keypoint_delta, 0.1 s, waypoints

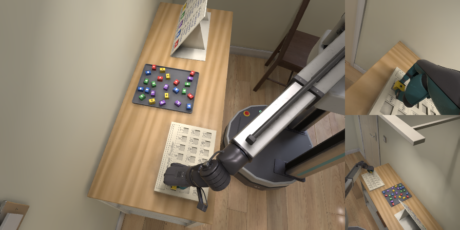R 16 809 159, -1 100 1, -97 -1 23, 0, tips 15 32 121, 16 61 122, 7 32 70, -8 29 65, -17 31 57. Base. Camera 855, 1 87 49, 100 -1 0

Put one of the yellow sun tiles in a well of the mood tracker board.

R497502499498500502506500499t502513495i502486496m500500500r500500499l501499501 B499500500
